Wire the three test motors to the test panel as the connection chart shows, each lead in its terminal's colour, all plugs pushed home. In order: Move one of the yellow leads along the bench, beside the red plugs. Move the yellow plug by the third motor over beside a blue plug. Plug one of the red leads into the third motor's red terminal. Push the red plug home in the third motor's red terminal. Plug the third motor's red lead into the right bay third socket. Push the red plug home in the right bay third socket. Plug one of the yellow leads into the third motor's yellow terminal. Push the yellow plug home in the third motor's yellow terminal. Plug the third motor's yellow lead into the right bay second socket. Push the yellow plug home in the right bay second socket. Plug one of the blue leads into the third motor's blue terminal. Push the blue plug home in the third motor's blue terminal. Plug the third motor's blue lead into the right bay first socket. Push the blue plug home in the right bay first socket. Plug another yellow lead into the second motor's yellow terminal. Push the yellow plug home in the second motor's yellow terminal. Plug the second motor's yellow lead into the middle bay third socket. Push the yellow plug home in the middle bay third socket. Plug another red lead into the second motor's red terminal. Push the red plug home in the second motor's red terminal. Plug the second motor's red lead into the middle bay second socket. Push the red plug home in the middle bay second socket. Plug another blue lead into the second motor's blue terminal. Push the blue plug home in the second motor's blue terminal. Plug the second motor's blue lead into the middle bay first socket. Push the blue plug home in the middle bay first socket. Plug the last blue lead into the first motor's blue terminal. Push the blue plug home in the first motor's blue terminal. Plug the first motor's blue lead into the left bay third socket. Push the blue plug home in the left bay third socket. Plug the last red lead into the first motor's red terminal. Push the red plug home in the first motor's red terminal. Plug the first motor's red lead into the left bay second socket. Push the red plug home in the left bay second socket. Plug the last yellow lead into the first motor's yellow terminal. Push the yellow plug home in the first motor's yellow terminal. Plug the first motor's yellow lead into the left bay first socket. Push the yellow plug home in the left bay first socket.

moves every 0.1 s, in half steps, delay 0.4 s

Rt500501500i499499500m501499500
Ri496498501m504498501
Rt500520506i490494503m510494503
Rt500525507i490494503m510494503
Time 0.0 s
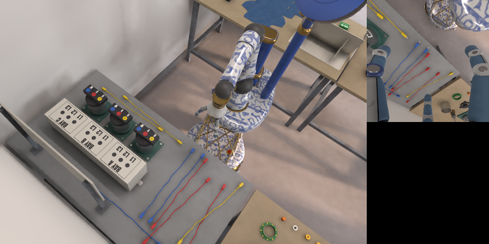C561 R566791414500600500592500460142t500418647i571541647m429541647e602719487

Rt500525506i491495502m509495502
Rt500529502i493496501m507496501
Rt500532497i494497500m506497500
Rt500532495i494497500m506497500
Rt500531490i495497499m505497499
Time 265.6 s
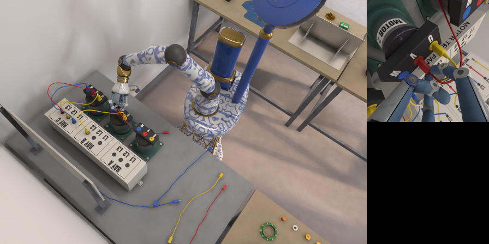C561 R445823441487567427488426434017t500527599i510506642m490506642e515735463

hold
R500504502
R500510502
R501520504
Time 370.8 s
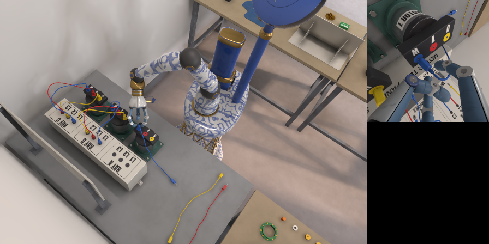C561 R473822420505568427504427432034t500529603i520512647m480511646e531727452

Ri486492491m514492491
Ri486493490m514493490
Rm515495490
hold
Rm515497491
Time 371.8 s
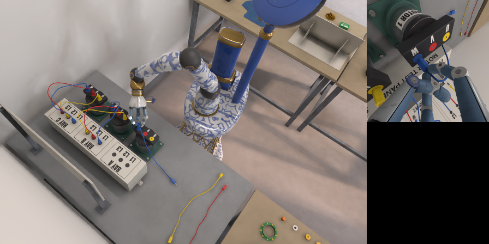C561 R473822420505568427504427432015t500528601i510503642m491502641e531727452

R500514492
R501524496
R500530500t500500502
R498530500t500501503
R497530497
R501528496t500500499
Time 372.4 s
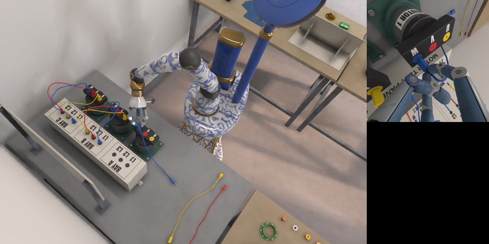C561 R473822420505568427504426432016t500528600i510504643m491503641e530727452

R503526497t500499497
R505514495
R502502491
R500494490
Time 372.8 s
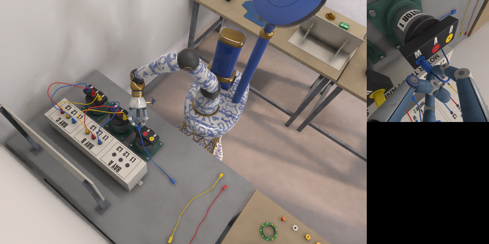C561 R473824420505567426504426433023t500528602i511512644m492511642e528728451

R500492492
R501496496t500501501i484492490m515494491
R500500498t500501502i484496491m514497492
Rt500501503m514499493
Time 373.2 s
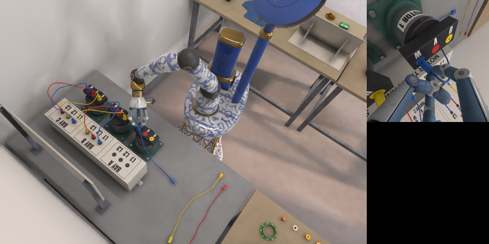C561 R473824420505567426504426433020t500528599i510510643m491509642e529728452

hold
Rt500499498m514499492
R500504500
R500510500
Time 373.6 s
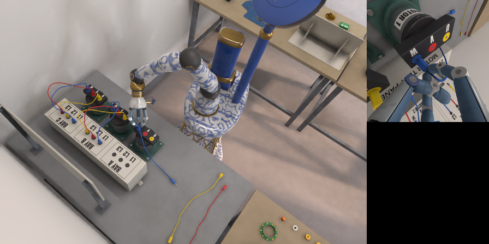C561 R473822419505568427504427432016t500528601i510503642m492503641e531727452

R500520502
R498530502
R498532498t500500501
R497530495
R501528496t500501502
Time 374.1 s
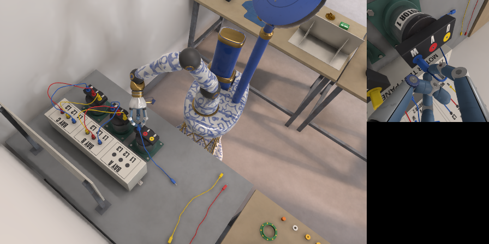C561 R473823419505568427504426432016t500528599i510506643m492505641e530727452

R506528499t500501502
R502526498
R497524495t500500499
R499520488
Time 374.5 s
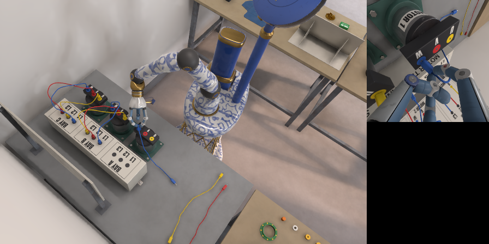C561 R473825421505567426504425433024t500528600i511514644m492513641e528728452

R505516487
R505508487
R501496487
R500490490
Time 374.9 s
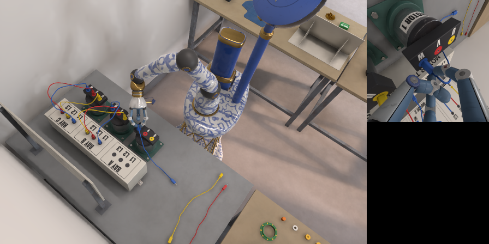C561 R473826421505567426504425434025t500528601i510514644m491513642e527729452

R499486494t500500501
R500490498i484496492m514498493
R500494498t500500502i485500493m513501494
hold
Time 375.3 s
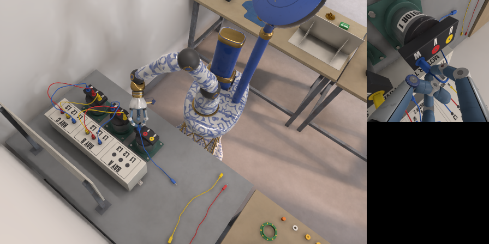C561 R473824419505568426504426433017t500528600i510506643m491505641e530728452

Rt500500498
Ri503503499m493504502
Ri507504499m493504499
hold
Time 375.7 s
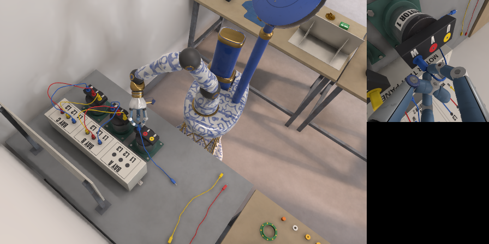C561 R473823419505568427504427432014t500528602i509503642m493502640e531727452

Ri507504499m493504499
Rt500500501i509506502m490507504
Rt500500502i505505504m494504505
Ri501503504m499502504
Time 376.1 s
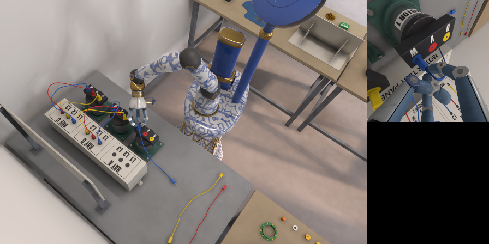C561 R473823419505568427504427432020t500528600i513505641m488505640e531727452

Rt500500502i499501503m501500503
Ri499500502m500501503
hold
Rm500501501
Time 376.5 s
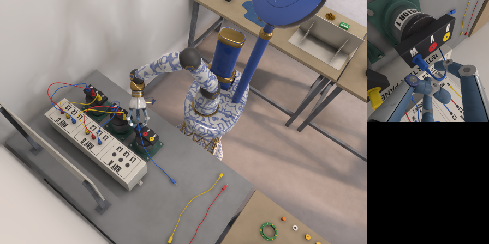C561 R473823419505568427504427432034t500528601i521511644m479511643e531727452

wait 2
R499484521
R497466542502500500500
R498446554508500500500
R500432555516502500500
R509434551523512501500
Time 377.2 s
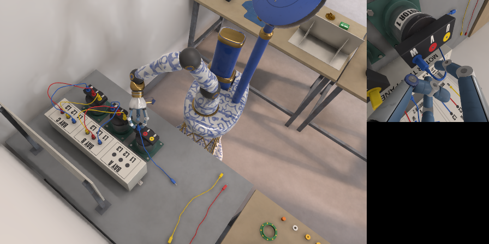C561 R473822419505568427504427432033t500528603i520511647m480512647e531727453

R520442543527520500500
R530456532526526498500
R532466524524530497500
R531478511522532497500
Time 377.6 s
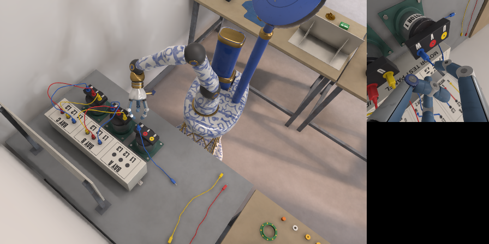C561 R473811431503574433503432426033t500528603i520511647m480512646e542722460

R529486502522532497500
R526494490520532496500
R524500480519534494500
R523506474519534492500
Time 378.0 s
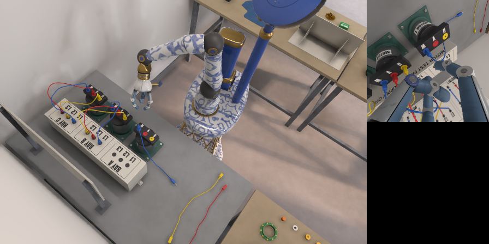C561 R478803437494583445489445417033t500528603i520511647m480512646e557718470

R524512468519534492500
R523514464516534490500
R522518462514534489500
R521520458514534489500
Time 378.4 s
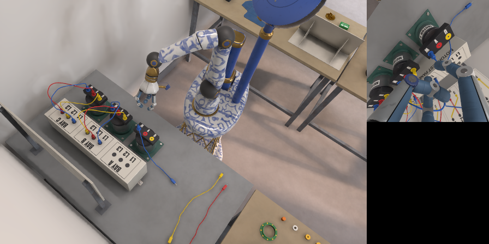C561 R484802436485591461467458416033t500528603i520511647m480512646e568718479

R521522456514534489500
R521522454513536487500
R519522455511536487500
R519522455511534485500
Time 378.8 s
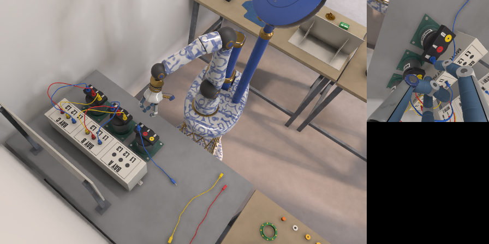C561 R489805430484596476444471422033t500528603i520511647m480512646e569718477

R519522455509534486500
R519524455509534486500
R521524454507534484500
R519524457506534482500
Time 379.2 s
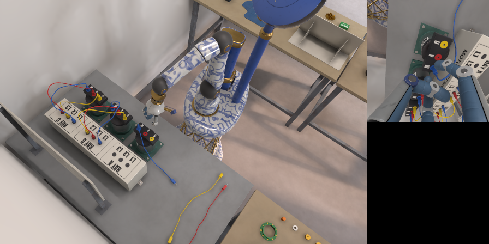C561 R494810419489599491422486439033t500528603i520511647m480512646e561718467

R519524457506534482500
R519524455504534483500
R519522455502534483500
R518522459502534483500
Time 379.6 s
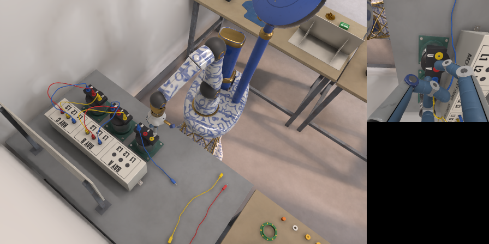C561 R498815410499600500408499460033t500528603i520511647m480512646e553719458

R518524459500534484500
R517526457500534482500
R518526459498534482500
R518526459498534482500
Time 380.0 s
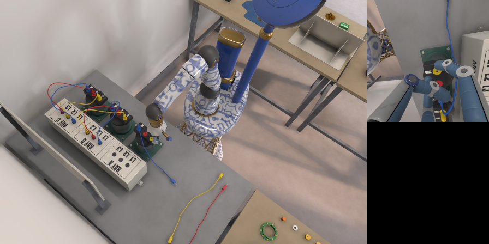C561 R502820402511599502402511481033t500528603i520511647m480512646e548722451

R516526460496534482500
R516530462494534483500
R514532462494536483500
R514532464492536483500
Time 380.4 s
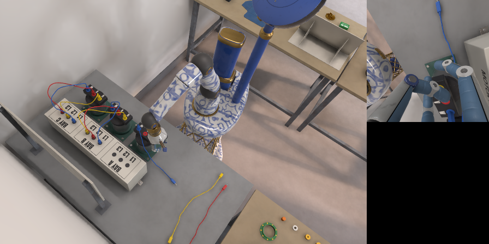C561 R506825393524597499403524506033t500528603i520511647m480512646e542725443

R514532464493534485500
R514534464491534486500
R513536464491534486500
R513540466489534486500
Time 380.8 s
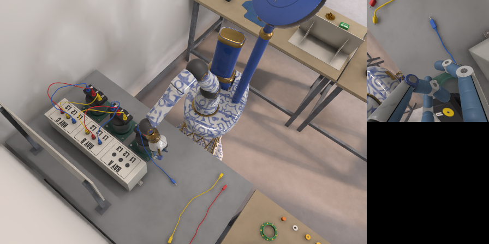C561 R510831384535593489411536529033t500528603i520511647m480512646e538729438

R513544466489534488500
R515554468490530490500
R518564471490524492500
R516564478
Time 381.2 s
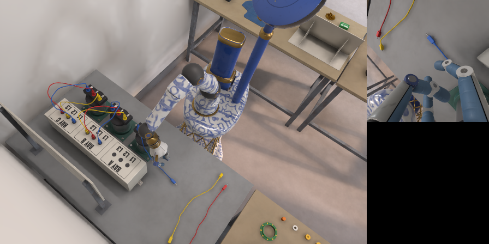C561 R513839375541587473428549549033t500528603i520511647m480512646e532733434

R513554487
R506530492
hold
hold
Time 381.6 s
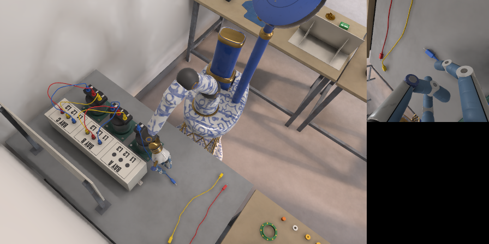C561 R516850368541583461441556558033t500528603i520511647m480512646e528737431

hold
R508510492
R518522482
R520528479
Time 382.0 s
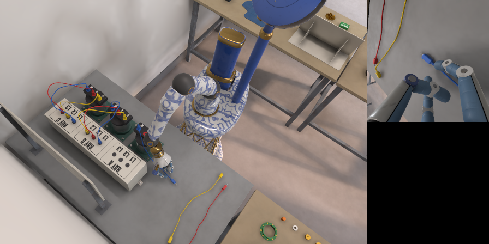C561 R518857366540582459442557558033t500528603i520511647m480512646e525740428

R516526482
R511524487
R508522492
R505514497
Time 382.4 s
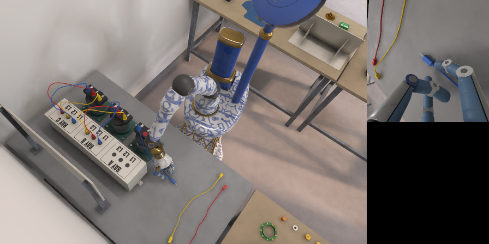C561 R520860364540582459442557558033t500528603i520511647m480512646e524743426

hold
hold
Ri490495499m509495499
Ri489495498m510494498
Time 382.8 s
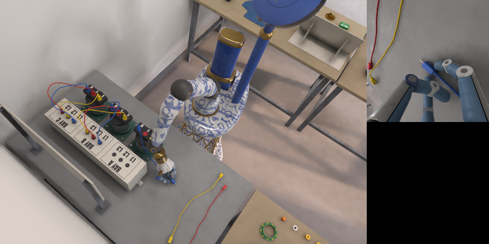C561 R522865361540582459442557558033t500528603i520511646m481511646e523745423

Rm509495498
hold
hold
Rm504500499
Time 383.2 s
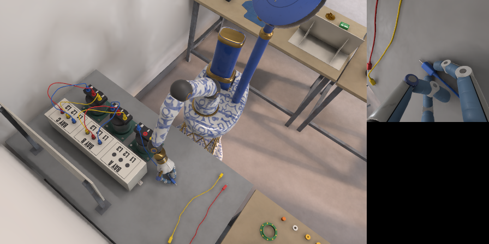C561 R522865361540582459442557558024t500528603i514508646m486508646e523745423

hold
hold
hold
Ri485492491m515492491
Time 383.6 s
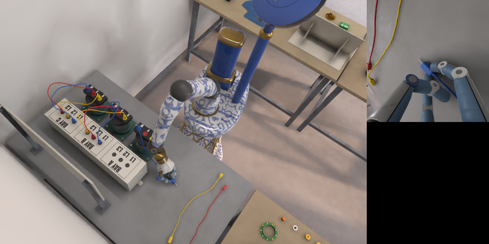C561 R522865361540582459442557558023t500528603i513507646m486506646e523745423

hold
Rt500500499i486494492m514494492
Ri486499494m513499494
hold
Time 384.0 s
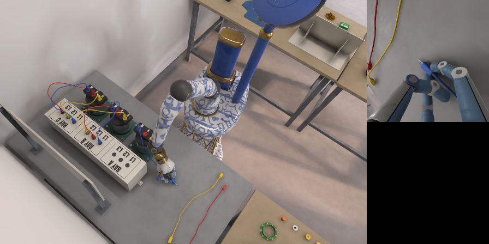C561 R522865361540582459442557558022t500528603i513506646m486507646e523745423

hold
Rt500500501
hold
hold
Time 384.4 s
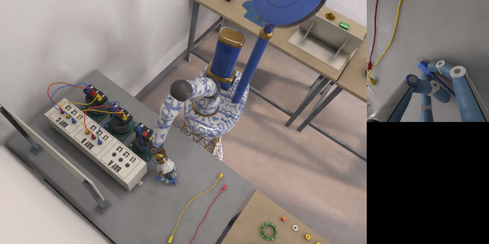C561 R522865361540582459442557558020t500528602i512502644m487502644e523745423

R497474503
R494448508503500503500
R489428515508498506500
R486418520510496510500
R481406527515494513500
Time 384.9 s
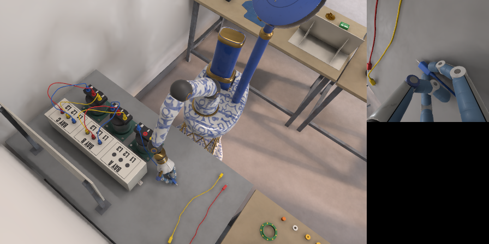C561 R522863361540582459442557558020t500528603i512502645m487503644e524744424

R481398533518492516500
R479398535518490518500
R477398536518490518500
R477398536518490518500
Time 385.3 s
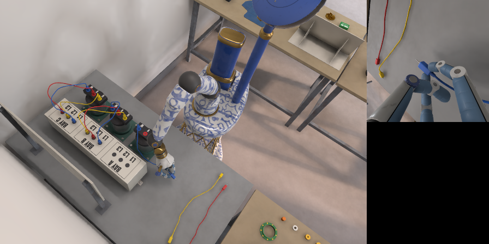C561 R519847366535587466437549561020t500528603i512502645m487503644e535734430

R479398535517490521500
R479396535517490521500
R477396536517490519500
R477398536518490518500
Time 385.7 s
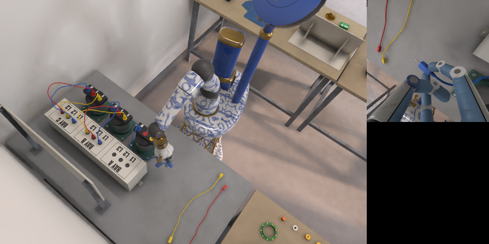C561 R514825374524595479428532561020t500528603i512502645m487503644e546725440

R479398535517490521500
R479398535517490521500
R477398536517490521500
R471402535517492521500
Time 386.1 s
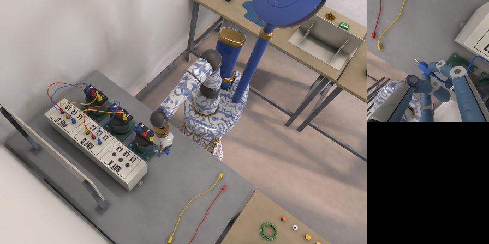C561 R510804382511599490420515558020t500528603i512502645m487503644e553721449

R463404535515492523500
R451412536515492523500
R440420536515492523500
R425434533515492523500
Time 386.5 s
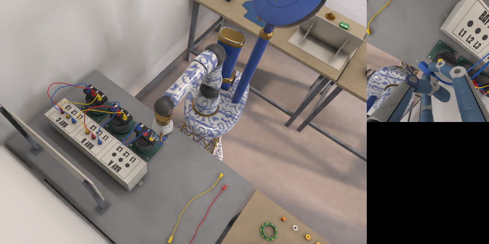C561 R505785389498600500416499554020t500528603i512502645m487503644e556720453

R412446530515494523500
R401466526515496523500
R396484521513496524500
R396508511514494526500
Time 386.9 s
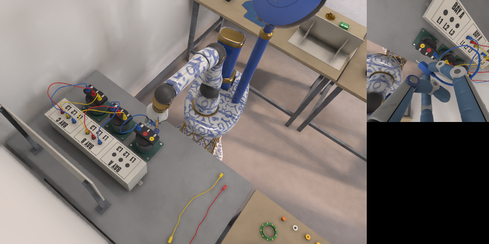C561 R492766398480597510415477548020t500528603i512502645m488503644e555720453

R401532498514492528500
R416560484514490528500
R435578474512488528500
R455592465510488528500
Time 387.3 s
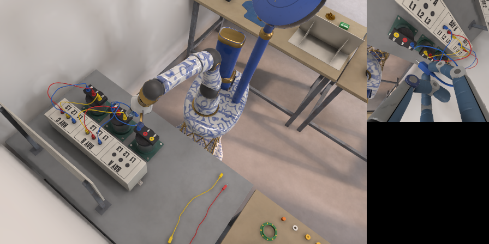C561 R470762402464592518419460542020t500528603i512502645m487503644e549722446

R468598458510488526500
R476602456508488525500
R480604455508488525500
R482604457508488525500
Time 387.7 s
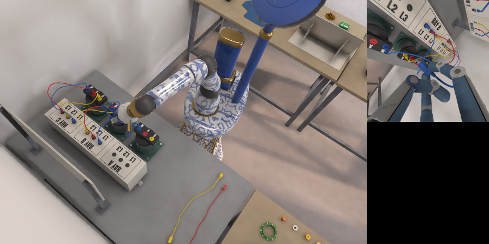C561 R455777398447581523426442532020t500528603i512502645m487503644e547725440

R484602456507488523500
R485600460507488521500
R486594466505490521500
R493578479504492518500
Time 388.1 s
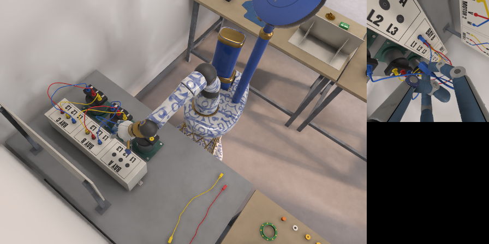C561 R451795390433571524434429524020t500528603i512502645m488503644e547728433

R498560490503496514500
R502534498
hold
R500502500500498500500
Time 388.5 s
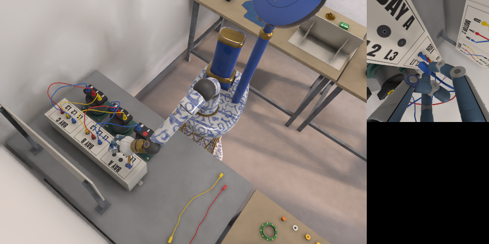C561 R447814383422558523444419517020t500528603i512502645m488503644e547737420

hold
hold
hold
R506512499497500503500
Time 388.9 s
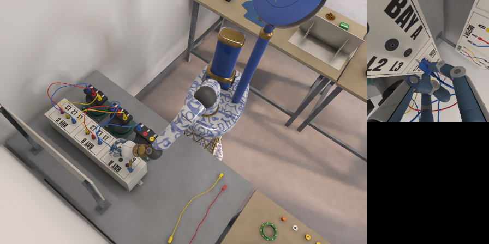C561 R447820382419555522448416515020t500528603i512502645m488503644e548741414

R509522496495500503500e503506493
R507524496
R502518500498500500500
R500518500
R500516500
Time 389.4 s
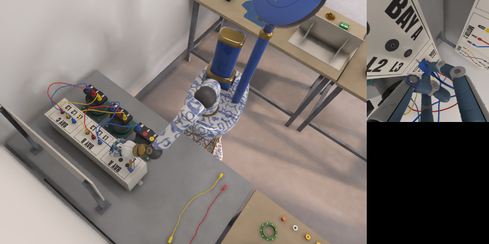C561 R448822382418554521449416516020t500528603i512502645m488503644e549742413

R500510502
R500504502
hold
hold
